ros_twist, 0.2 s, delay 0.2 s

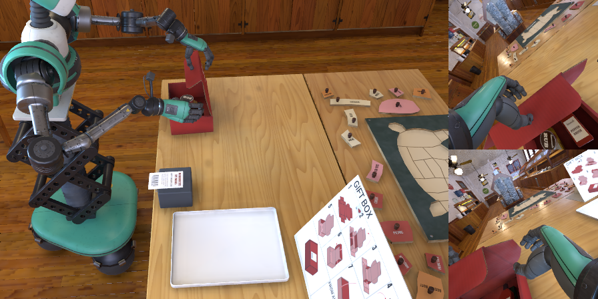R 551 -205 992, 54 71 -45, 80 -59 2, 42, tips 15 18 124, 21 75 126, 4 75 125, -13 76 121, -27 78 110. L 589 -17 1036, 5 0 -100, -99 9 -5, 43, tips 14 -17 125, 21 -75 126, 4 -75 125, -13 -76 122, -27 -78 109. Base. Camera 518 -1470 1892, 9 74 -66, 99 -12 -1

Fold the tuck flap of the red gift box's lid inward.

right_twist: {linear: {x: 0.138, y: -0.087, z: 0.015}, angular: {x: -0.26, y: 0.13, z: 0.62}}
right_gripper: {position: 0.042}
right_thumb: {thumb_x: 0.000, thumb_y: 0.000, thumb_z: 0.000}
right_index: {index_x: 0.000, index_y: 0.000, index_z: 0.000}
right_middle: {middle_x: 0.000, middle_y: 0.000, middle_z: 0.000}
right_ring: {ring_x: 0.000, ring_y: 0.000, ring_z: 0.000}
right_little: {little_x: 0.000, little_y: 0.000, little_z: 0.000}
left_twist: {linear: {x: 0.046, y: 0.017, z: 0.067}, angular: {x: -0.61, y: 0.11, z: 0.22}}
left_gripper: {position: 0.038}
left_thumb: {thumb_x: 0.000, thumb_y: 0.000, thumb_z: 0.000}
left_index: {index_x: 0.000, index_y: 0.000, index_z: 0.000}
left_middle: {middle_x: 0.000, middle_y: 0.000, middle_z: 0.000}
left_ring: {ring_x: 0.000, ring_y: 0.000, ring_z: 0.000}
left_little: {little_x: 0.000, little_y: 0.000, little_z: 0.000}
cmd_vel: {linear: {x: 0.000, y: 0.000}, angular: {z: 0.00}}
